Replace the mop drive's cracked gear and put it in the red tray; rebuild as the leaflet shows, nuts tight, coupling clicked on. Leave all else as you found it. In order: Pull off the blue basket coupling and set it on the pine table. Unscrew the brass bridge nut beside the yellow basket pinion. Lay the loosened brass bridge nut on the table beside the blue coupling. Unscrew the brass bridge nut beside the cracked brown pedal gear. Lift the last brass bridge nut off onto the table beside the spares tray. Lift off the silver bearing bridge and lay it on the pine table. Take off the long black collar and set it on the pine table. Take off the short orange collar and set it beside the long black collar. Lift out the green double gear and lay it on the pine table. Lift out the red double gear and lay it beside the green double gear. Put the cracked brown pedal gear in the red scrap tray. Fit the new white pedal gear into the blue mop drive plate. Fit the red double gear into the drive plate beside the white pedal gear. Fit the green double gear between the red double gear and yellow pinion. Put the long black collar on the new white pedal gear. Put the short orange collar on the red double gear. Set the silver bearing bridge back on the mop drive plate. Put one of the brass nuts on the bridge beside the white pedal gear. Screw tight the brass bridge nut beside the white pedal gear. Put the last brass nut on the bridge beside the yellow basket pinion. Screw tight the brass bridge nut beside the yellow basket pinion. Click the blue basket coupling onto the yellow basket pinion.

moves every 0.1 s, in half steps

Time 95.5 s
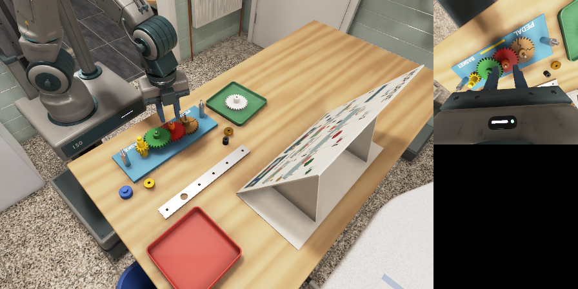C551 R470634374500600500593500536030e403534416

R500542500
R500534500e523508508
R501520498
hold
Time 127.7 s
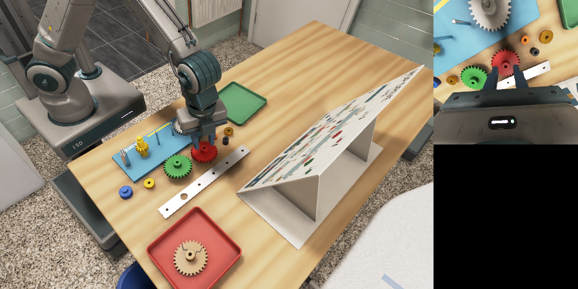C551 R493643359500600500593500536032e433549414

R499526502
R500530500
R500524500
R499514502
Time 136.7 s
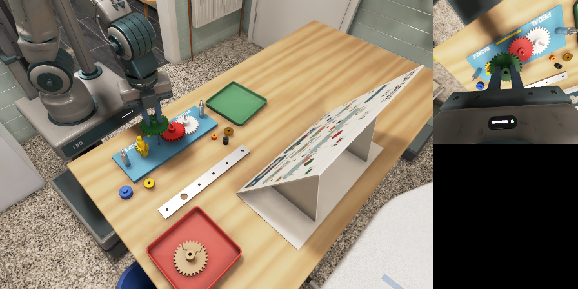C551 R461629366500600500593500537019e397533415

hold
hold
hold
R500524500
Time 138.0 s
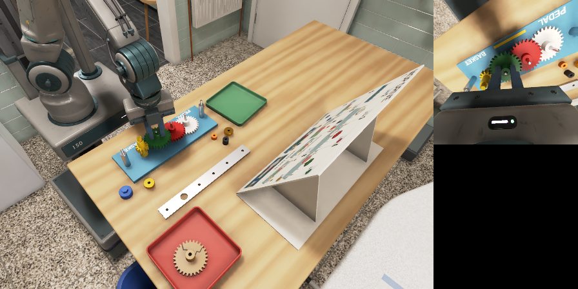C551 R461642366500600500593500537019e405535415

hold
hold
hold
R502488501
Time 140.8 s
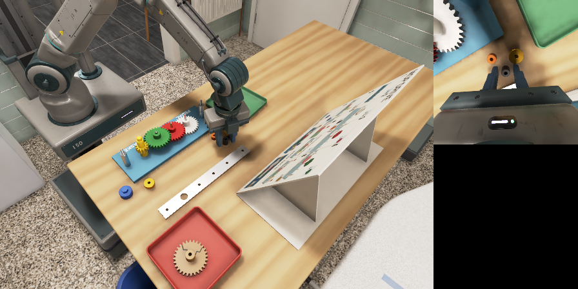C551 R508654370500600500593500536032e443558417

hold
R500500500500500500468
hold
hold
hold
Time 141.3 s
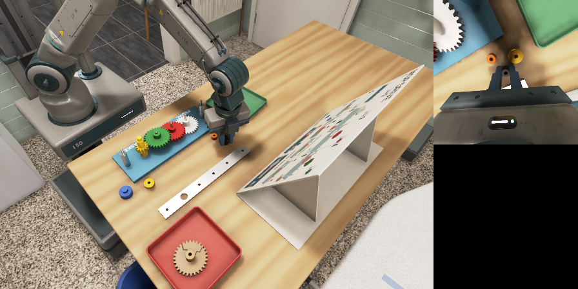C551 R508654370500600500593500536016e443558417

R496492501e497498508
R488480504
R470464513
R448452522
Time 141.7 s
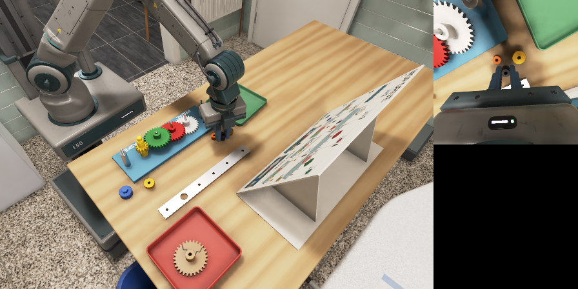C551 R504649372500600500593500536016e440555419

R431442529
R424438531
R423438533
R423438533
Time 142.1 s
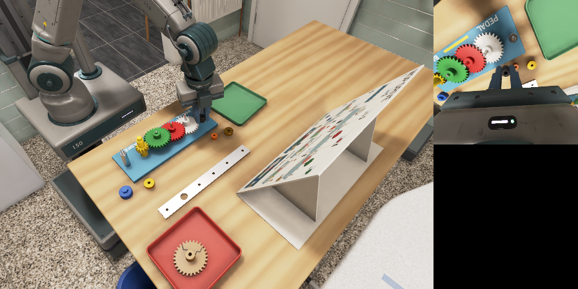C551 R489637379501600500593499536016e423543422

R428444530
R442454522
R463472515
R484488509
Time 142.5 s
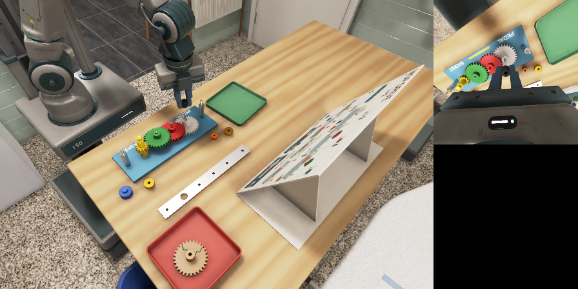C551 R479629383500600500593500536016e407536421

hold
R500500500
hold
R500510500
R500528500e518506510
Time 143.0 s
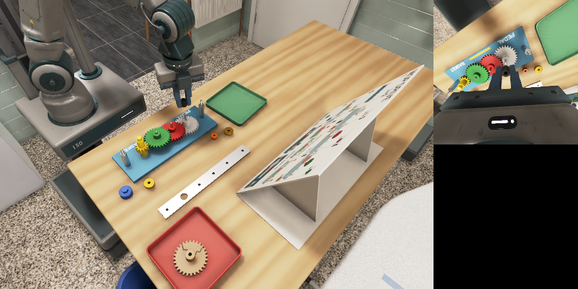C551 R479629383500600500593500536016e407536421

R500538500
R500536500
R500528500
R500520500
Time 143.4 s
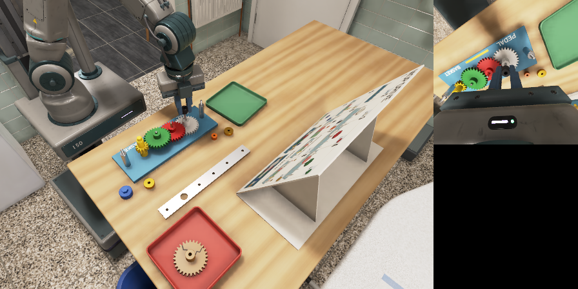C551 R479636383500600500593500536016e411537423

R500514500
hold
hold
hold
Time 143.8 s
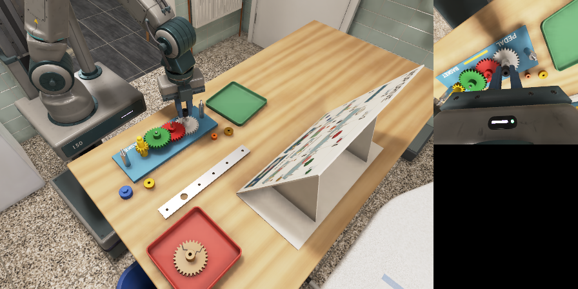C551 R479638383500600500593500536016e412538423

R500510500
R500522500
R500526500
R500518500
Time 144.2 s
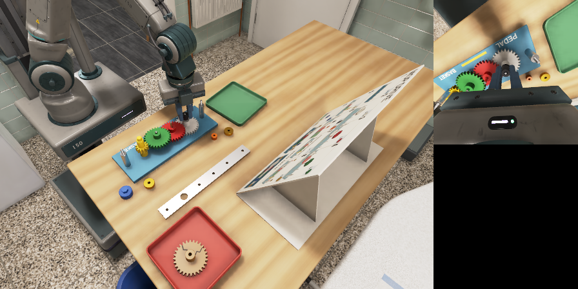C551 R479642383500600500593500536016e414538423

R499510502
hold
hold
hold
R500500500500500500514
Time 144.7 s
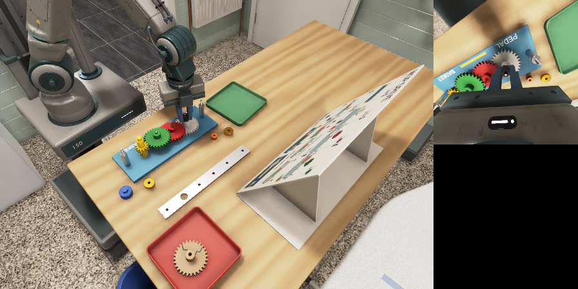C551 R479643383500600500593500536016e414539423

hold
hold
hold
R503488499
R505466498
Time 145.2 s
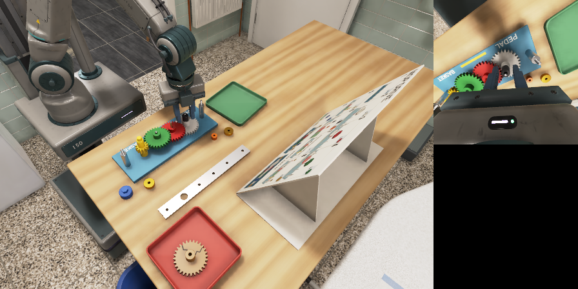C551 R479642383500600500593500536030e414539423

R520452490
R550452479
R578476470
R591512463
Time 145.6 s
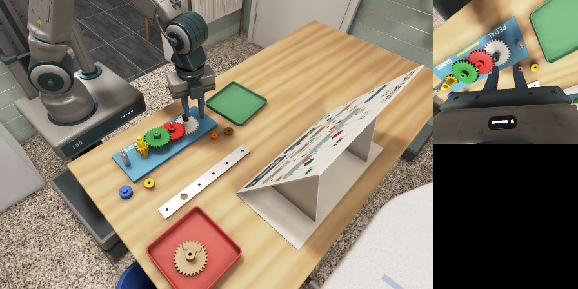C551 R488634379500600500593500536030e419541423

R576540469
R551554481
R523546493
R508524496
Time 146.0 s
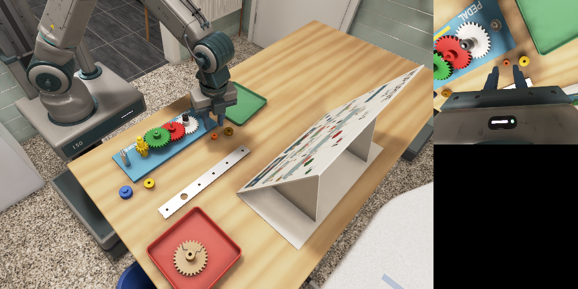C551 R499643375499600500593501536030e433549421

hold
hold
hold
hold
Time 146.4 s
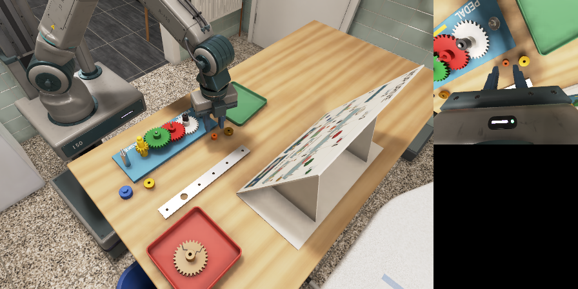C551 R499644375500600500593500536030e433549421

R500524500
R500546500
R502556501e524518504
R500544500e520516505
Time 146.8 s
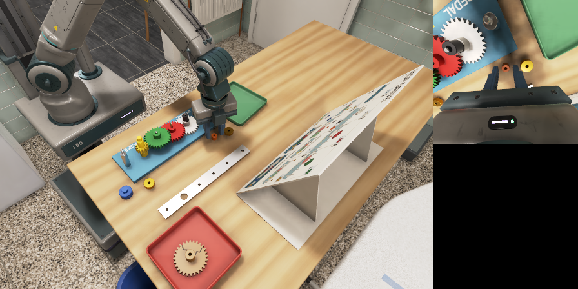C551 R500651375500600500593500536030e436551421

R499526502
hold
R500500500
hold
R500500500500500500470
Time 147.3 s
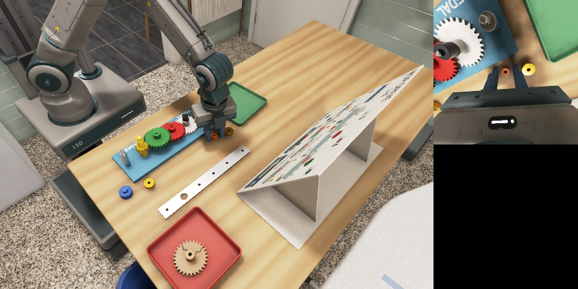C551 R500654375500600500593500536030e437553421

hold
hold
hold
R498498499
R492486499
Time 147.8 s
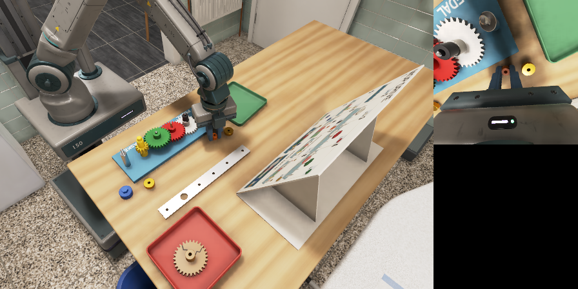C551 R499654375500600500593500536016e437553421

R482472498
R460456499
R439448500
R424442499
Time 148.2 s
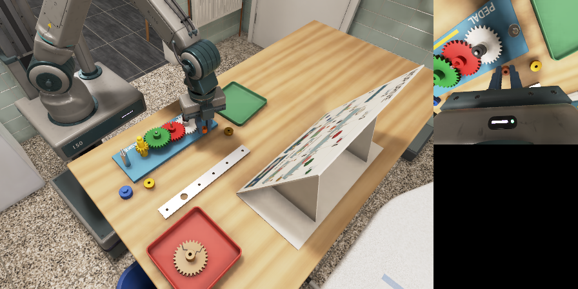C551 R490645375500600500593500536016e429546421

R418440497
R418438497
R422440499
R435450499
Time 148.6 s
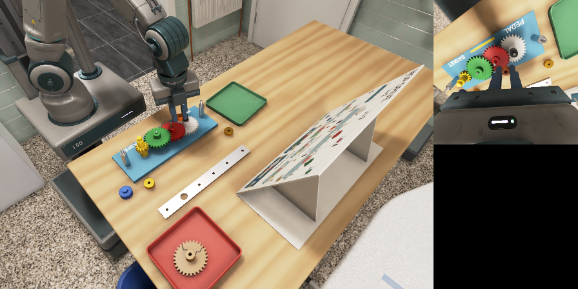C551 R476634375501600500593499536016e410537420

R451462500
R472480501
hold
hold
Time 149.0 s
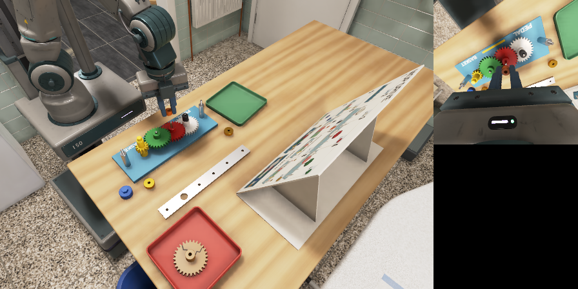C551 R469629375500600500593500536016e401534418

hold
R501518498
R503536499
R503540499
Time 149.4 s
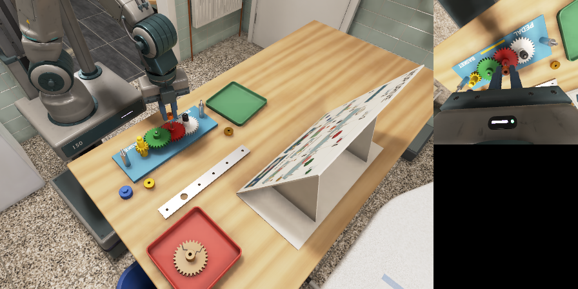C551 R470634374500600500593500536016e403535418

R501530498
R498522499
R500518500
hold
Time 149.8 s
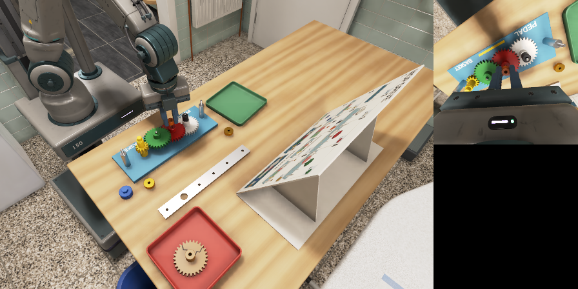C551 R470638374500600500593500536016e406536419

hold
R500500500
hold
R500502500
R500512500e512504508
R500522500
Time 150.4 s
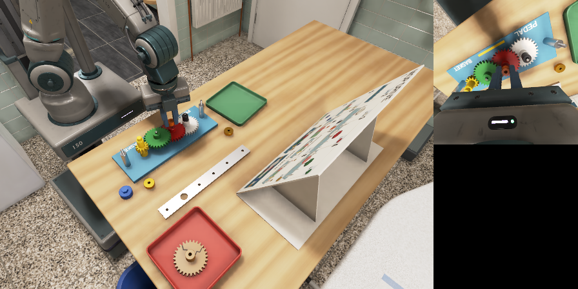C551 R470639374500600500593500536016e408536419

R501518503
hold
hold
hold
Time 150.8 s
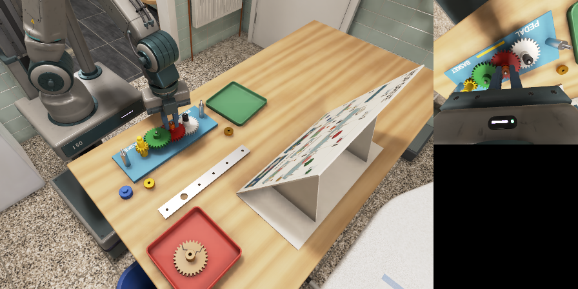C551 R470641374500600500593500536016e409537420

R500500500500500500528
hold
hold
R500500500
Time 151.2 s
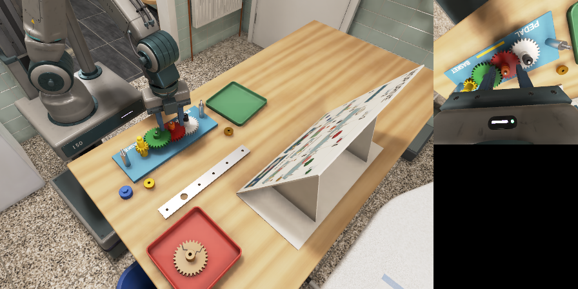C551 R470641374500600500593500536044e409537420

R507496492500490500500
R519490477500472500500
R530488455501446498500
R542494440501418498500
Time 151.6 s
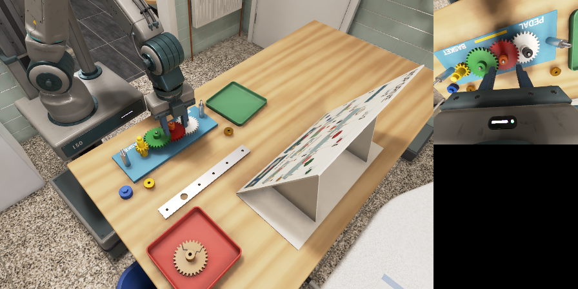C551 R474640368500600500581500559044e413538418

R548500434498398499500
R547504438498390499500
R543504443499388497500
R541502442499388497500
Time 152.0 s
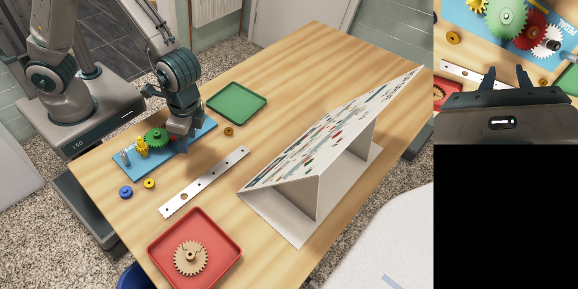C551 R483641356500600500517500599044e422543409

R544502441499388497500
R547504438499388497500
R545508437499398497500e538534450
R541514442498416499500e536536455
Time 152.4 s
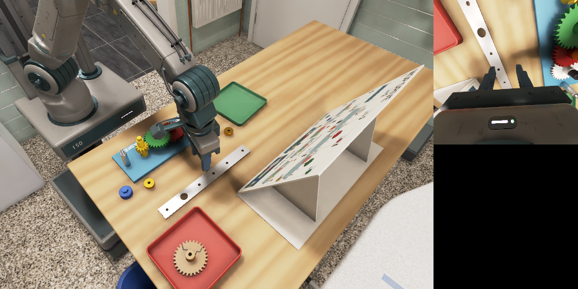C551 R492642343500600501446499584044e429549398

R531514460498444499500
R517508481499474497500
hold
hold
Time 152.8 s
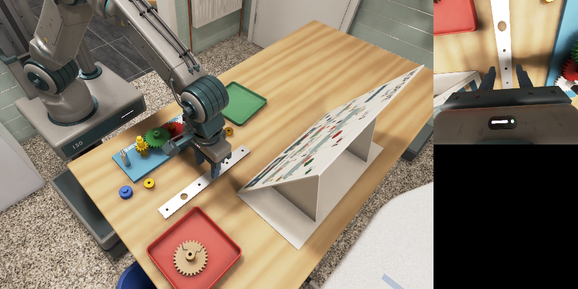C551 R496644340500600500431500573044e433553393

hold
R498524499
R498548499
R500558500
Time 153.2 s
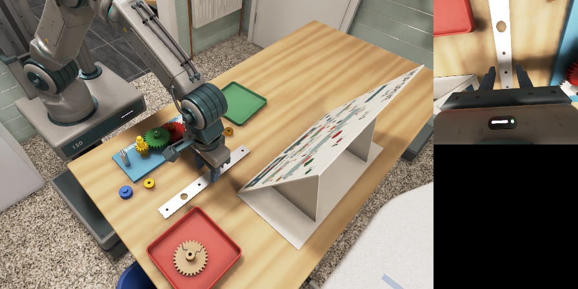C551 R495650339500600500432500573044e434554392

R500546500
R499526502
hold
hold
hold
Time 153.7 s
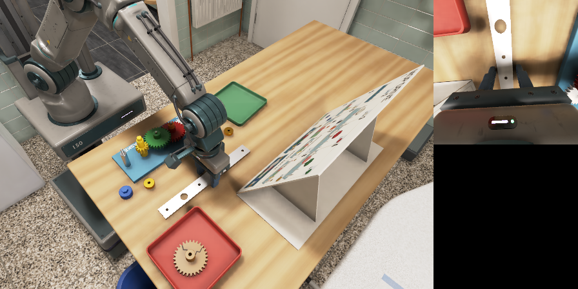C551 R495655340500600500432500573044e435555391

R500500500500500500460
R500500500500500500460
R500500500500500500465
hold
R500490500
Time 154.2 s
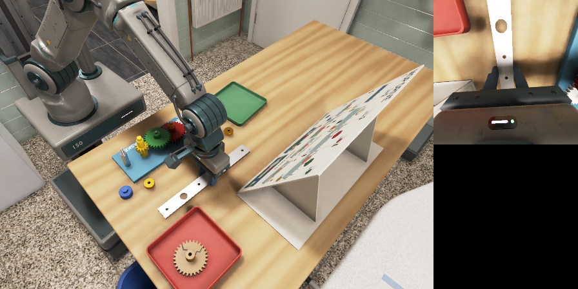C551 R495655340500600500432500573032e435555391

R497474501
R490448509
R480422521
R464416538
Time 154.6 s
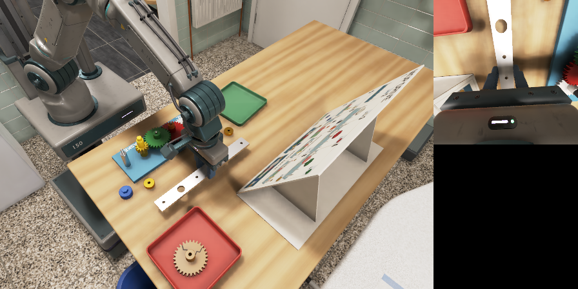C551 R494645342500600500432500573032e431551394

R447430556
R434450568
R428462575499498502500e421452551
R425470576
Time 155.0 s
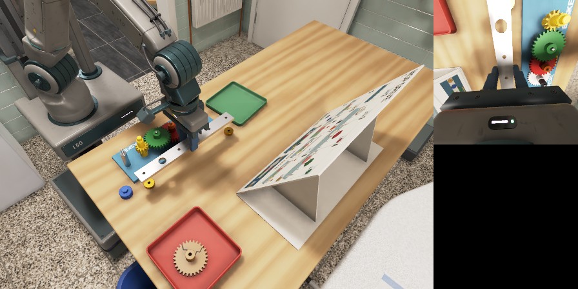C551 R482634354501600500431501573032e416540403

R425474578
R432480570
R444490557
R465498539
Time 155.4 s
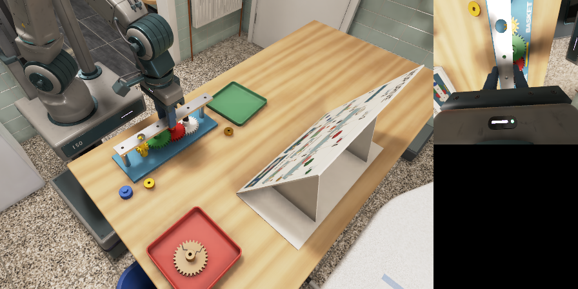C551 R468630368500600499431501573032e399534410

R483500518
R496500505
hold
hold
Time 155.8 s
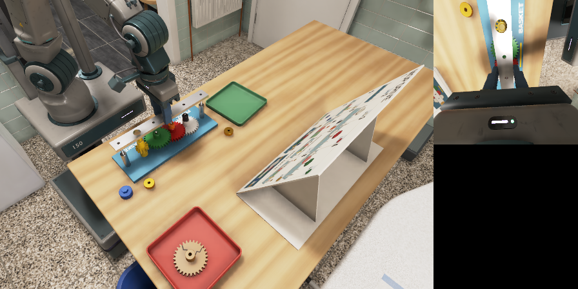C551 R466630371500600500431500573032e396533411

R499512502
R499524502
R499526502
R498520499
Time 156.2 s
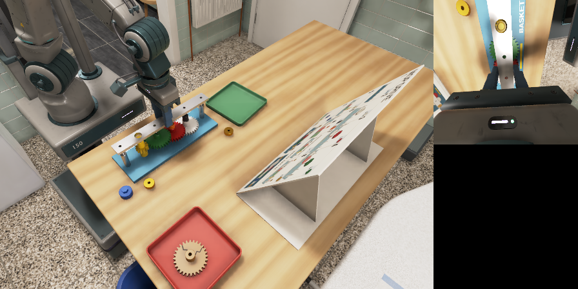C551 R466633371500600500431500572032e398534411

R498516499
R500516500
R500516500
R500514500
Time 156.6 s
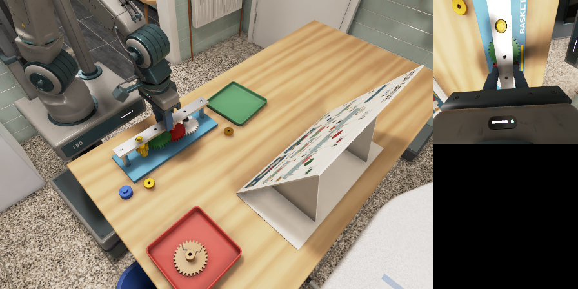C551 R466637371500600500431500572032e400534410

R498508499
hold
hold
R498502499500500500513
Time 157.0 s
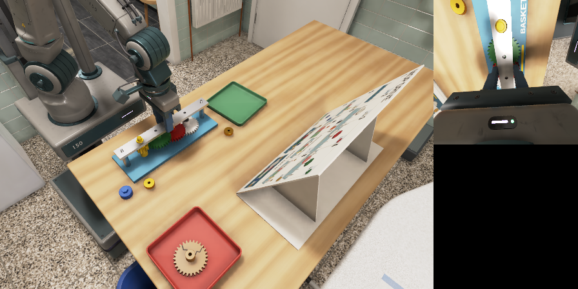C551 R466638371500600500431500572034e400534410

hold
hold
hold
R504490501499504502500
R510472501500508500500
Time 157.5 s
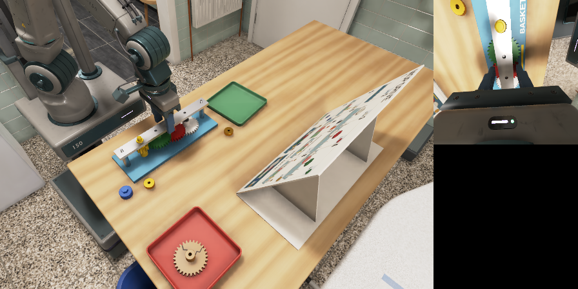C551 R466637371500600500432500574045e400534410

R532466507500528500500
R561476513502560501500
R583494518501586503500
R585504517502596501500e572522512
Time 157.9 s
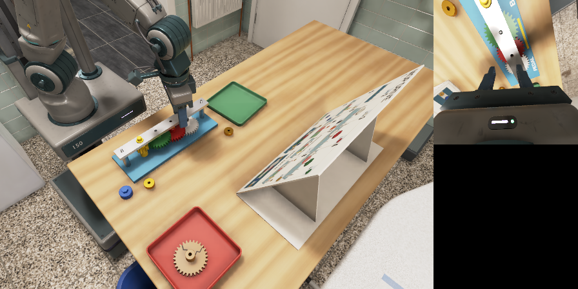C551 R479633373499600500471500596045e406536411

R577504516502600501500e568524517
R571504514502600501500e566526518
R571508514502600501500
R569510513500600500500
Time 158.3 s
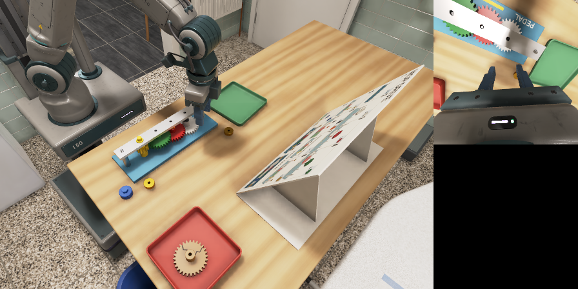C551 R494635376499600500540500592045e420541414

R574514513500602500500
R578524514502602501500
R568536513502590501500
R547544510500568500500e554540521
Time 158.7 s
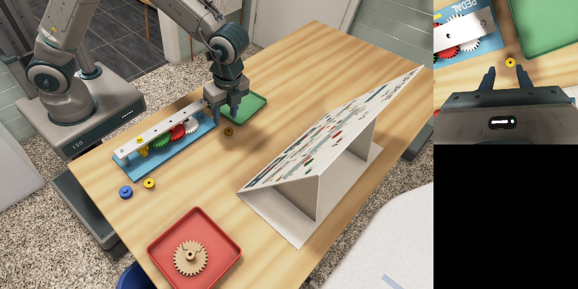C551 R508640379499600500588501547045e434550418

R526538505500542500500e535528516
hold
R501506498501504498500
hold
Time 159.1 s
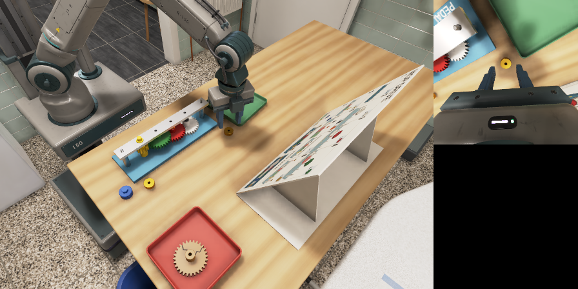C551 R510644379500600500593500536045e438553420

hold
R500522500500500500496
R500544500
R500552500
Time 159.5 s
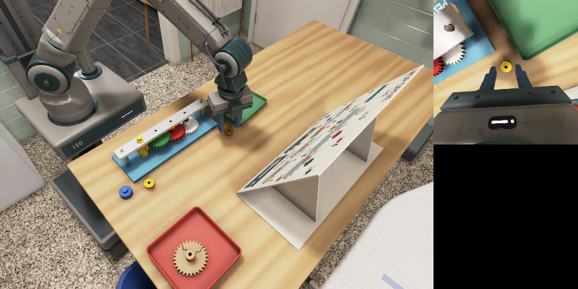C551 R510650380500600500593500536041e440554420

R500542500
R498524499
R500510500
hold
hold
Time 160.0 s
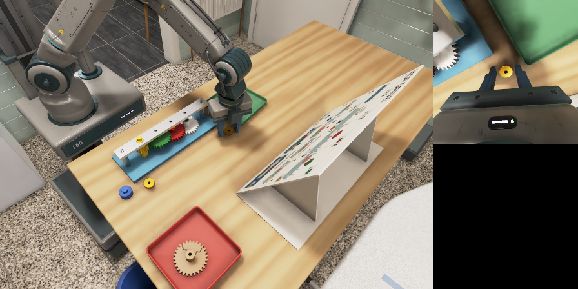C551 R510654380500600500593500536041e442556419

R500500500500500500460
hold
hold
hold
R498496499
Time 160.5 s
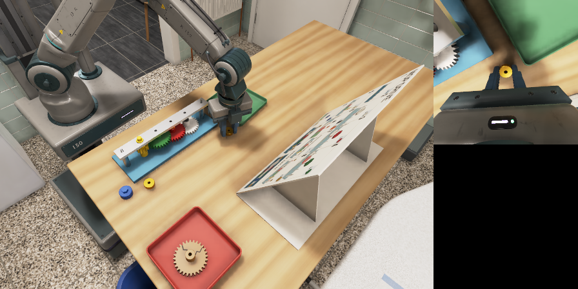C551 R510654380500600500593500536025e442556419

R497480501500498500500
R495460502500488500500
R489448507498452499500
R484450509498416499500
